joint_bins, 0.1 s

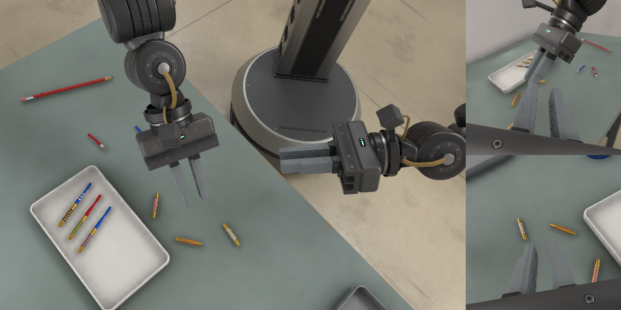R joints 97 59 -94 90 -46 1 -85, 686 -385 70, 64 34 -69, 46 -89 -1, 16. L joints 79 -10 -56 44 -48 16 25, 644 -250 140, 6 -97 -25, -92 4 -38, 16. Torso joints 570. Camera 875 -381 636, -42 9 -90, -4 99 11

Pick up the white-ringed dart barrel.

124 123 127 122 132 132 122 37 127 125 139 120 120 124 155 36 128
